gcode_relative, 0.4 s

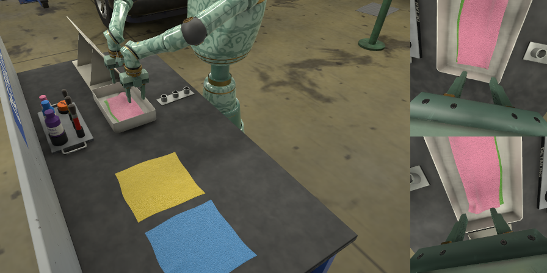R 506 -106 120, 5 0 -100, 100 -1 5, 52. L 506 94 125, 6 0 -100, -100 1 -6, 52. Base. Camera 864 1225 885, -41 -64 -65, -85 53 0

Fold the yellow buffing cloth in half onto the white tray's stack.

T1 G91 G1 X12.8 Y11.1 Z12.1 A-0.1 B2.2 C0.0 S52.2
T2 G91 G1 X15.6 Y8.3 Z7.2 A-0.3 B3.6 C-0.1 S51.8
